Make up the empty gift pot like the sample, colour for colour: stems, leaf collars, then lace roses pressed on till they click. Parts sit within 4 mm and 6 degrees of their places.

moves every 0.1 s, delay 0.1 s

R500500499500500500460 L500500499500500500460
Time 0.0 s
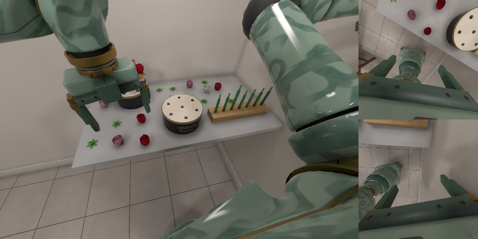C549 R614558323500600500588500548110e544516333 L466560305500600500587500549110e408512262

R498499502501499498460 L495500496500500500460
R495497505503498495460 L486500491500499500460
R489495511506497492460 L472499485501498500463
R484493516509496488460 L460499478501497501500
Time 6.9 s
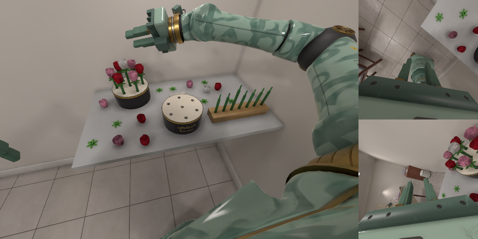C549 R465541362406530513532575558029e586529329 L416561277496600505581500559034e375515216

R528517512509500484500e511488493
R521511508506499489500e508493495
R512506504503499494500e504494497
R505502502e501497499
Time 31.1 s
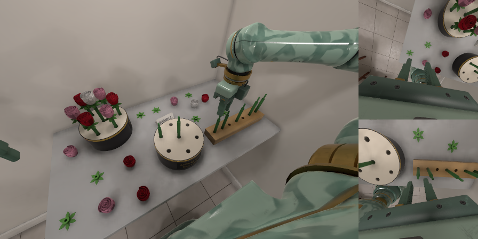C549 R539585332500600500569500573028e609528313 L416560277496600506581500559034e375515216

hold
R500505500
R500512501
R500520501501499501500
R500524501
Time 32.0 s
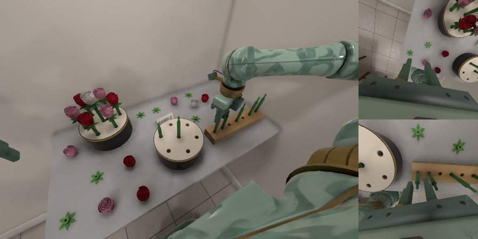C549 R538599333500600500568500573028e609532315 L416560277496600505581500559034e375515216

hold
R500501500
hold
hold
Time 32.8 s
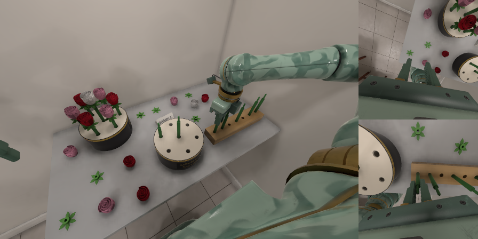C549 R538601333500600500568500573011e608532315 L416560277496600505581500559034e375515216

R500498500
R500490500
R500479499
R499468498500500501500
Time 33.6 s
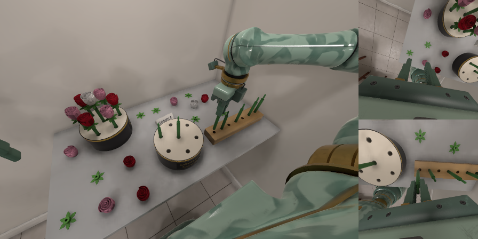C549 R534583330500600501568500573011e604523317 L415561277496600505581500559034e375515217

R454478473
R453482471
R451483470
R451484470
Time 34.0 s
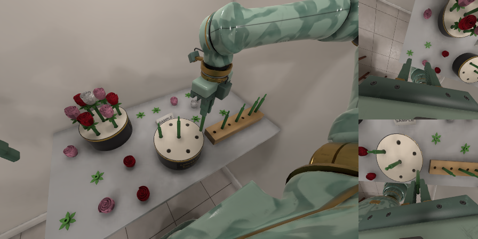C549 R513574317501600501568499573011e585509324 L416560277496600505581500559034e375515216

R452486470
R455490473
R462496476
R475503484
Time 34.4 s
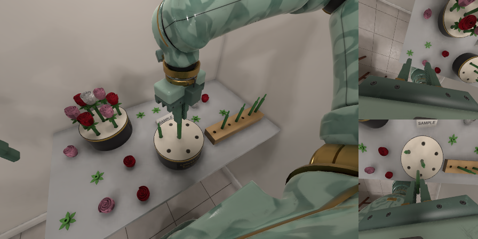C549 R498570307501600501568498573011e564500326 L416560277496600505581500559034e375515216

R487508492
R496507498
hold
R500500499500500501500
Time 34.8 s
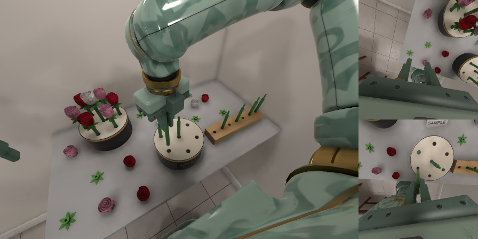C549 R493572304501600501568499573011e560500327 L416560277496600505581500559034e375515216

hold
hold
hold
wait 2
R500507501
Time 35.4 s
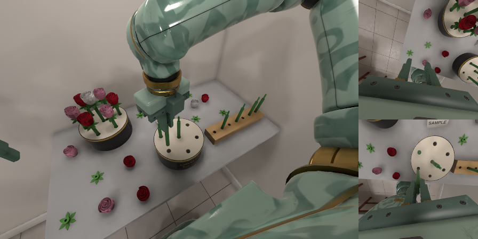C549 R493572304500600501568500573011e560500327 L416560277496600505581500559034e375515216

R501516502
R501525502
R501530501
R500532500500500499500
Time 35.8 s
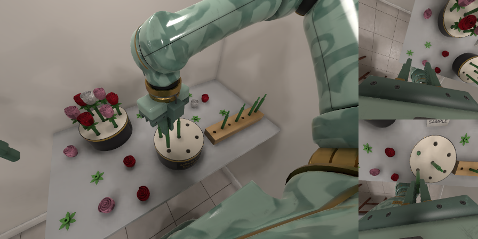C549 R493580305500600500568500573011e559506330 L416560277496600505581500559034e375515216

R500533500
R501531500
R501527500
R501519500
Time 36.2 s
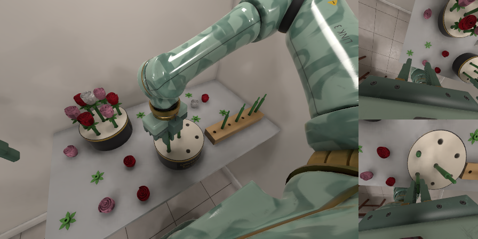C549 R493593304500600500568500573011e555513333 L416561277496600506581500559034e375515216

R501513501
R502507502
hold
R502502502
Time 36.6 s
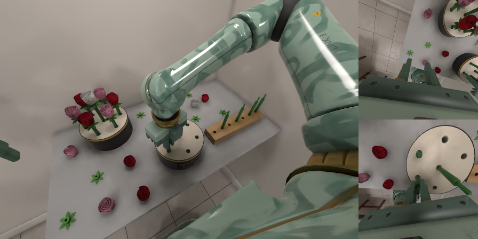C549 R492597304499600499568501573011e555516334 L416561277496600506581500559034e375515216

hold
hold
R502501502
R502499502501500499517
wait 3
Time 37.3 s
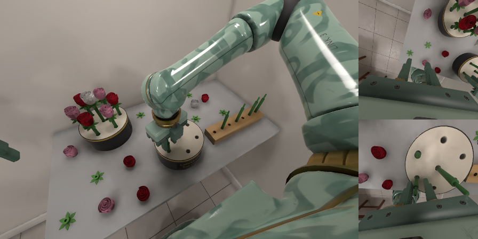C549 R493597305500600500568500573028e555515333 L416560277496600505581500559034e375515216

R500497499
R500488499
R500476499
R502464501
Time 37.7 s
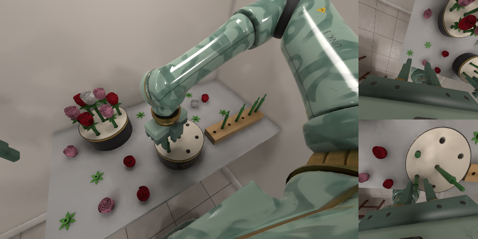C549 R493592305500600500568499573028e556512332 L416560277496600505581500559034e375515216

R506459503
R520466511499500500500
R534478519
R545490525
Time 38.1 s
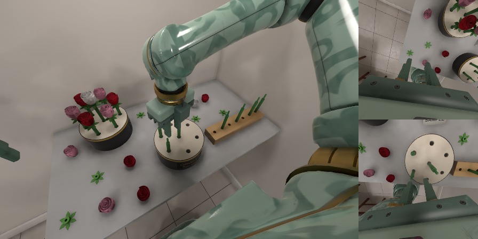C549 R500579309500600500568500573028e569506329 L416561277496600506581500559034e375515216

R549498527500500500500
R551501528
R551502529
R551503528
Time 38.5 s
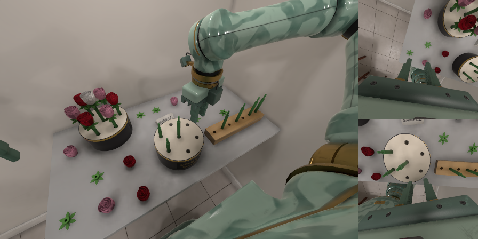C549 R520578321499600500568501573028e593515322 L416560277496600506581500559034e375515216

R551503529
R551503529
R551503528
R551503528
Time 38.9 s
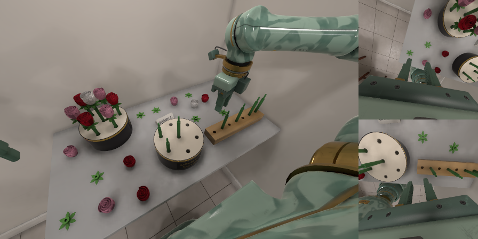C549 R540579333499600500568501573028e611527312 L416560277496600506581500559034e375515216

R551503528
R552504529
R551504528
R551503529
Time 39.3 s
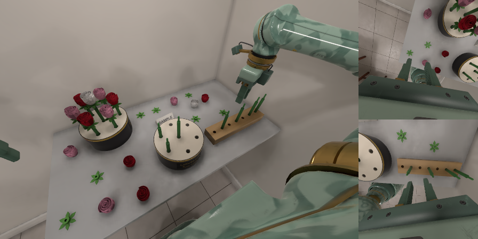C549 R560579346499600500568501573028e619536302 L416560277496600506581500559034e375515216

R551502529
R552503529
R551504528
R547507526
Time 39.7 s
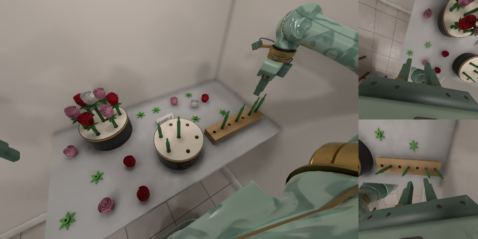C549 R581580358499600500568501573028e622540298 L416560277496600506581500559034e375515216

R540510522
R527513514
R514513507e499504500
R506508503e499504500
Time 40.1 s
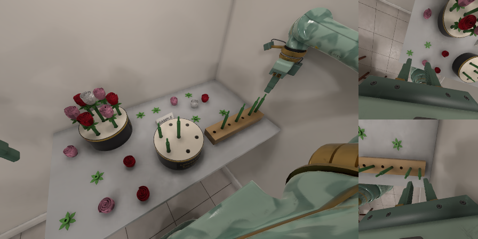C549 R592585364499600499568501573028e622540298 L416560277496600506581500559034e375515216

R502503501e499502500
Re499500500
hold
R500499500500501500500
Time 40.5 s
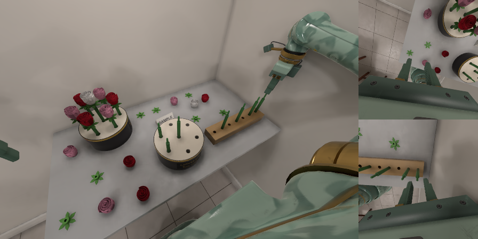C549 R593585365500600500568500573028e622541298 L416560277496600506581500559034e375515216

hold
hold
R500500499
R500501499
R499508499
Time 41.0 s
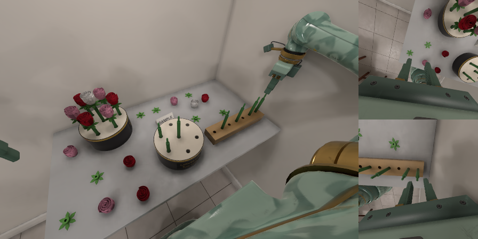C549 R593585365500600500569500572028e622541298 L416560277496600505581500559034e375515216

R499516499
R500525499501500499500
R501529499
R501524499
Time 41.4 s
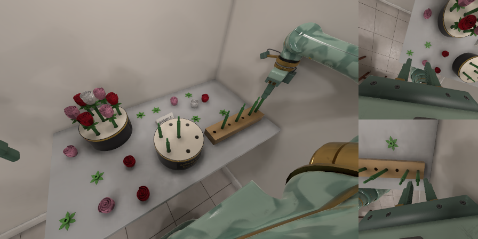C549 R592595365500600500569500573028e622542298 L416560277496600505581500559034e375515216

R501515500
R500507500
hold
hold
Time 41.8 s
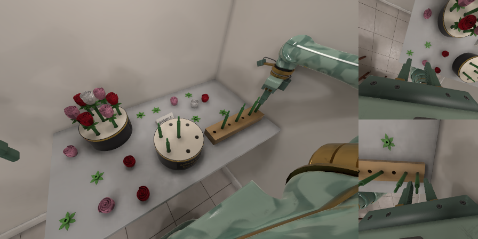C549 R592599365500600500569500573028e622542298 L416560277496600506581500559034e375515216

hold
hold
hold
R499500500
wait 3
R500499499500500500480
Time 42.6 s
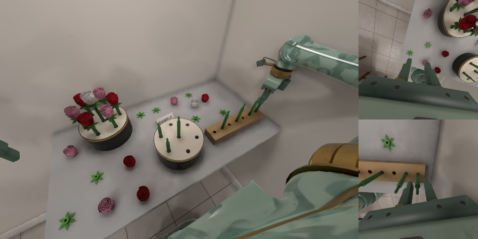C549 R592599365500600500569500573028e622542298 L416560277496600505581500559034e375515216

hold
hold
hold
R500494500
R500484500
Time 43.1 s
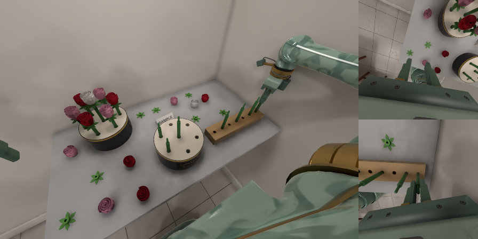C549 R592599365500600500569500573011e622542298 L416560277496600505581500559034e375515216

R499473499
R498465499
R488464501
R473468504
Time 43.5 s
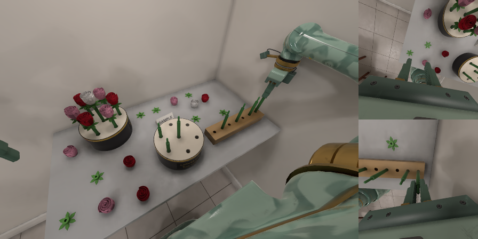C549 R591587365500600501569499572011e621540299 L416560277496600505581500559034e375515216

R459476507
R450484508
R446489509
R446491509
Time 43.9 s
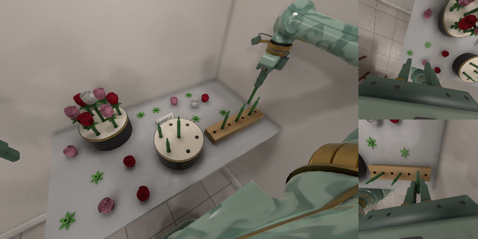C549 R574579367501600500569499573011e614532309 L416560277496600505581500559034e375515216

R445492508
R445493507
R445492503
R445492498
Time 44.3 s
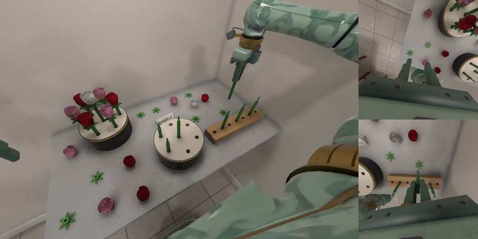C549 R551576370501600500569499573011e601524320 L416560277496600505581500559034e375515216

R445491491e470483516
R447491483e471482513
R450492476
R453493470
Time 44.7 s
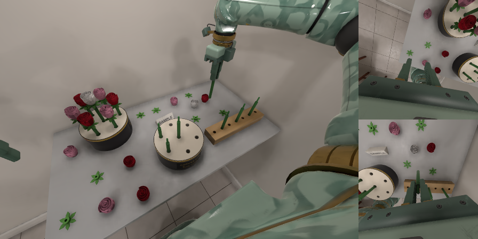C549 R526573364501600500569499573011e589518326 L416561277496600505581500559034e375515216

R455492467
R457492464500499501500
R458492463
R458492462500500501500
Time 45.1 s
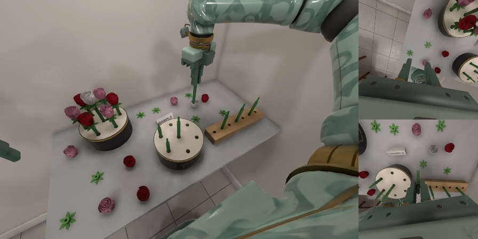C549 R510571351501600501568499573011e578512328 L416561277496600505581500559034e375515216

R460495464
R463499466
R472505474
R484509485
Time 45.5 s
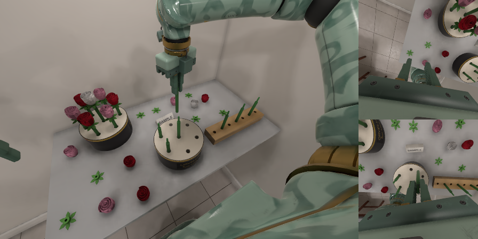C549 R495570336501600501569499573011e566507330 L416561277496600505581500559034e375515216

R494509495
R499505499
hold
hold
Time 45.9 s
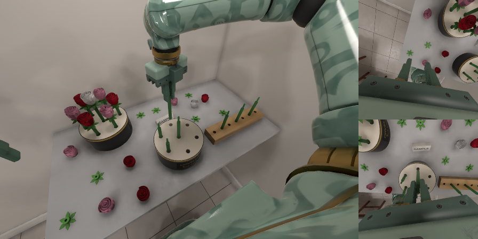C549 R492573334500600501569499573011e564508330 L416561277496600505581500559034e375515216

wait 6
R501499500
hold
hold
hold
R501506499
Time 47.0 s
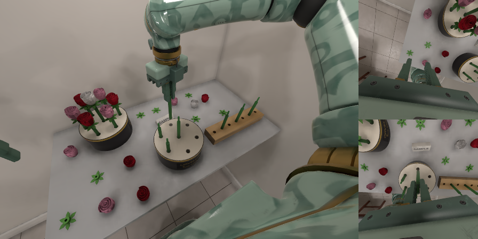C549 R492573334500600501569499573011e565508330 L416561277496600505581500559034e375515216

R501514499
R501523499
R500529500e499513505
R500532500e497513505
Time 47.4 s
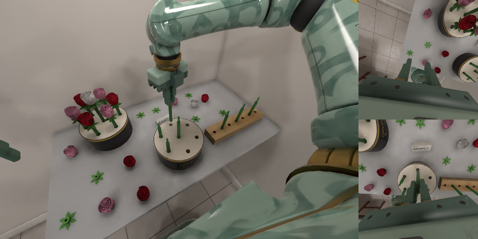C549 R492580334500600500569500573011e564512332 L416561277496600506581500559034e375515216

R500531500
R501528500
R501524500
R501517500501500500500
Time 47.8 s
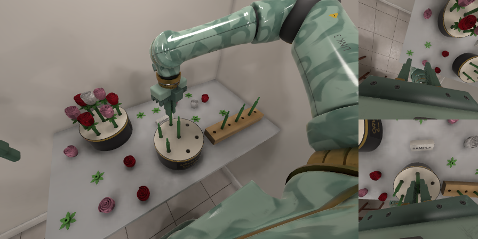C549 R492592334500600500569500573011e563518334 L416561277496600506581500559034e375515216

R501512500
hold
hold
hold
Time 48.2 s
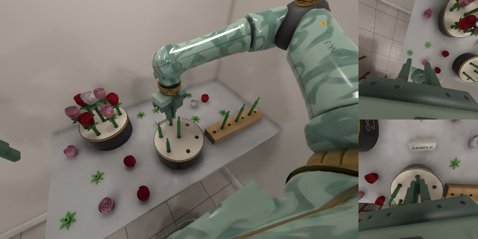C549 R492597334499600500569500573011e563520334 L416561277496600506581500559034e375515216

R501500500500500499517
hold
hold
hold
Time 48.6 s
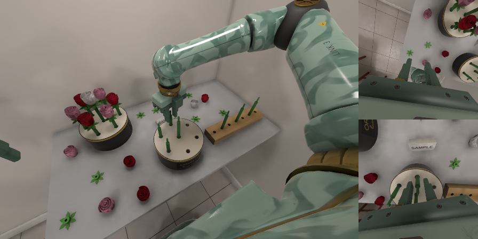C549 R492597334500600500569500573028e562520334 L416561277496600505581500559034e375515216

R500497500
R500490500
R500480500
R501467499
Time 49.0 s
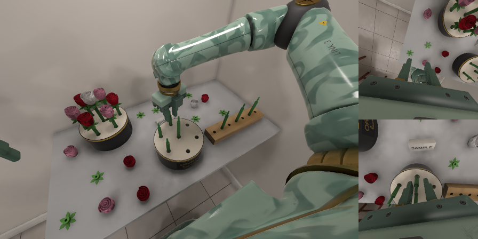C549 R492594334500600500569500573028e563518334 L416561277496600505581500559034e375515216

R505460499500500501500
R517465502
R531476505500501500500
R543488508499502499500
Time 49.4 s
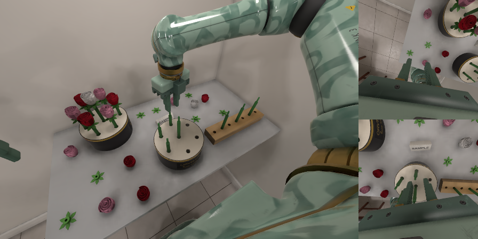C549 R497580335499600501569500573028e572512330 L416561277496600506581500559034e375515216

R550496509499502500500
R553501510500502500500
R554503510500502499500
R554503510500503499500
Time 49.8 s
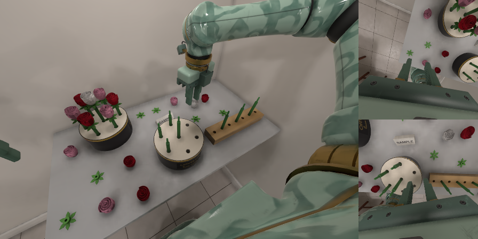C549 R517578339499600501571500571028e592517324 L415561277496600506581500559034e375515216

R554504509
R554504509499502499500
R554504510499502499500
R554503510500503499500
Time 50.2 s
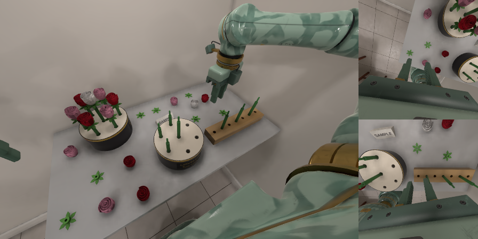C549 R539579343499600500573501568028e609526314 L415561277496600506581500559034e375515216

R553504509
R550508508500502499500
R543511508499502499500
R530514506
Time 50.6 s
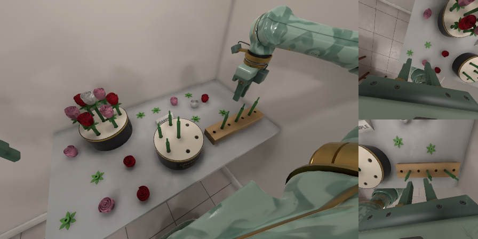C549 R559581348499600500575501566028e619536303 L415561277496600506581500559034e375515216

R515513503
R506509501
hold
hold
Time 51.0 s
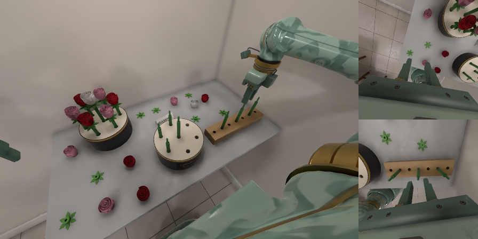C549 R565586349499600499576501565028e620538301 L416561277496600505581500559034e375515216

hold
hold
R500508499
R500518499501500499500
R501527500501501499500
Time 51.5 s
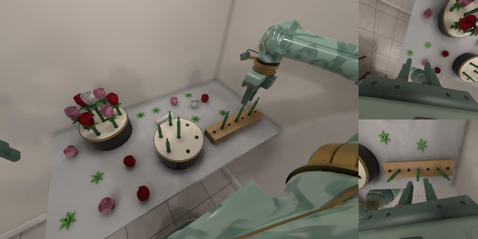C549 R565589349500600500576500566028e620539301 L416561277496600506581500559034e375515216

R501530500
R501525500
R501516500
R500507500501500500500
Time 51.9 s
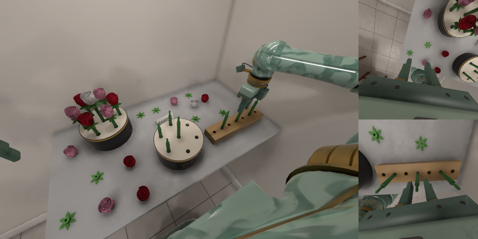C549 R565600349500600500576500565028e620539301 L416561277496600505581500559034e375515216

hold
hold
hold
R500499500500500500480
hold
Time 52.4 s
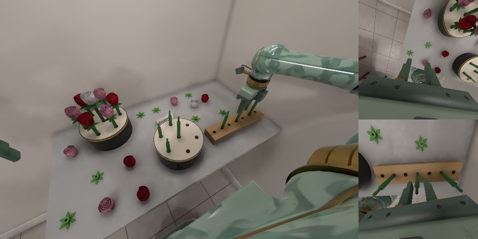C549 R565600349500600501576499565028e620539301 L416561277496600505581500559034e375515216

hold
hold
R501494499
R500485499
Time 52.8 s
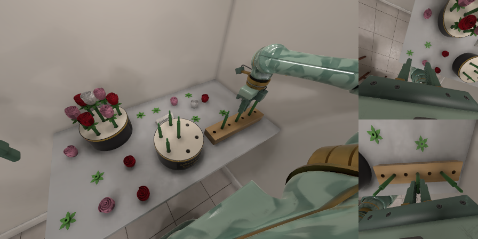C549 R565600349500600500576500565011e620539301 L416561277496600505581500559034e375515216

R500474499
R499464499500500500500
R495460492
R487460481
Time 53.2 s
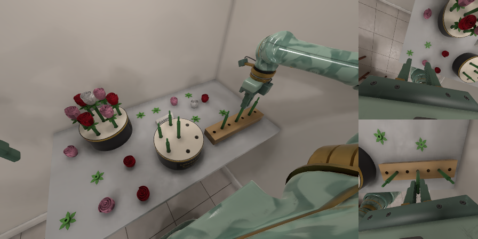C549 R565588349500600501576499565011e620538300 L415561277496600505581500559034e375515216

R479466468499500500500
R473475459
R469484456
R465489455
